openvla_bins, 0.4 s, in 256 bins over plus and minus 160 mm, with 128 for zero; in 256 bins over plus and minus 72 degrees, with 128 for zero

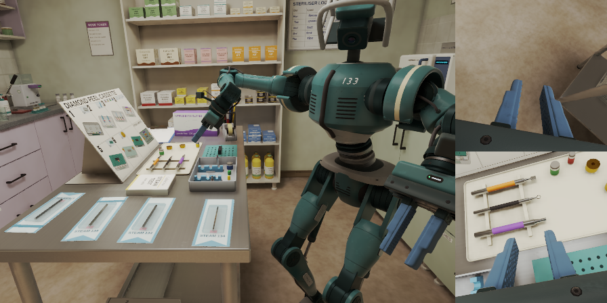R -117 -53 1017, -61 74 29, 5 -32 94, 34. L 238 138 373, -53 84 -5, -48 -26 84, 24. Base. Camera 367, -3 -95 -32

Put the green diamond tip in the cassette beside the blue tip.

66 121 171 129 128 128 78 128 128 128 128 128 128 55 128 128 128
